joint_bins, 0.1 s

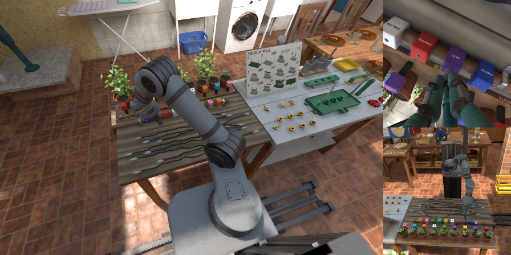R joints 9 -48 48 106 -96 30 46, 675 175 83, 58 -10 -81, -73 37 -58, 9. Torso joints 766. Base. Head -17 54. Camera 4 145 790, 57 -17 -81, -29 -96 0

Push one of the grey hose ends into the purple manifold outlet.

126 131 121 132 133 128 122 0 128 128 128 128 128 128
